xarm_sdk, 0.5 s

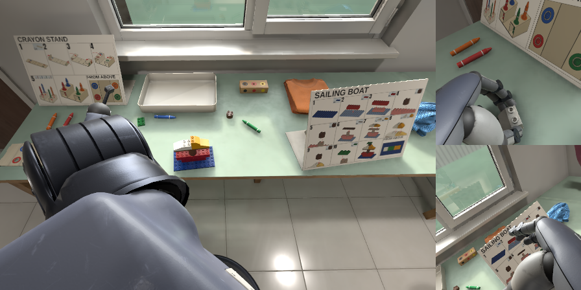R 501 -46 1235, 4 85 -53, 100 -2 3, 96, tips 15 -12 123, 21 106 124, 4 106 125, -13 107 122, -28 104 102. L 145 828 777, 34 22 -91, 53 -85 0, 26, tips 16 -28 123, 23 -69 125, 7 -68 124, -10 -41 57, -22 -41 52. Base. Head 49 54. Camera 98 55 1454, 38 44 -81, 75 -66 0
right.set_servo_cartesian([500.6, -45.5, 1235.5, 176.3, -58.1, 91.8])
right.set_gripper_position(850)
right.move_thumb(14.9, -12.0, 123.1)
right.move_index(21.1, 105.6, 124.2)
right.move_middle(3.9, 106.3, 125.3)
right.move_ring(-12.5, 106.7, 121.6)
right.move_little(-28.1, 104.4, 102.2)
left.set_servo_cartesian([144.7, 827.9, 776.7, 179.9, -24.0, 32.2])
left.set_gripper_position(226)
left.move_thumb(16.1, -28.0, 123.3)
left.move_index(23.0, -68.7, 124.6)
left.move_middle(7.0, -68.4, 124.2)
left.move_ring(-9.6, -41.1, 56.9)
left.move_little(-21.6, -40.9, 51.5)
base.move(0.0, 0.0, 0.0)
head.move(48.7, 54.5)

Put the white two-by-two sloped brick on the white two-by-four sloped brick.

right.set_servo_cartesian([500.5, -45.9, 1235.5, 176.3, -58.1, 91.8])
left.set_servo_cartesian([176.1, 751.4, 839.7, 187.1, -27.5, 15.3])
left.set_gripper_position(97)
left.move_thumb(19.0, -58.7, 110.8)
left.move_index(22.1, -52.7, 119.6)
left.move_middle(5.9, -52.2, 117.9)
left.move_ring(-10.6, -42.1, 55.9)
left.move_little(-21.6, -41.9, 50.5)
base.move(0.0, 0.1, 0.0)
